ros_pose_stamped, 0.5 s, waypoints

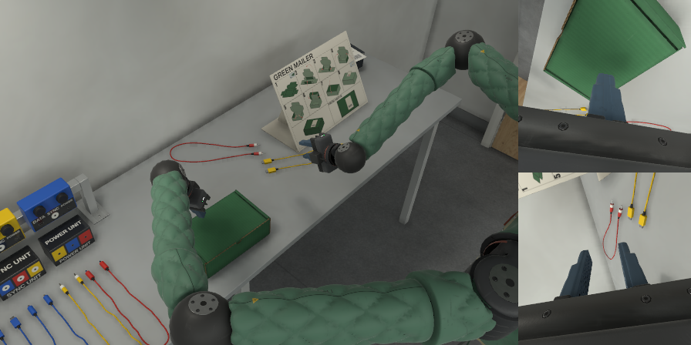R 782 -7 184, 87 -9 -48, -48 4 -88, 35. L 812 391 171, -4 -37 -93, 90 39 -19, 0. Base. Camera -3 925 1296, 52 -48 -71, -68 -73 0
right_pose: {position: {x: 0.7822, y: -0.0072, z: 0.1843}, orientation: {x: -0.580, y: 0.636, z: -0.379, w: 0.341}}
right_gripper: {position: 0.0351}
left_pose: {position: {x: 0.8121, y: 0.3911, z: 0.1706}, orientation: {x: 0.527, y: 0.828, z: -0.171, w: 0.085}}
left_gripper: {position: 0.0000}
base: {forward: 0.0000, left: 0.0000, turn_left: 0.000}

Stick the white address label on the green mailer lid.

right_pose: {position: {x: 0.8053, y: -0.2079, z: 0.1897}, orientation: {x: -0.535, y: 0.636, z: -0.426, w: 0.357}}
left_pose: {position: {x: 0.8286, y: 0.3579, z: 0.1863}, orientation: {x: 0.709, y: 0.697, z: -0.073, w: 0.076}}
left_gripper: {position: 0.0001}
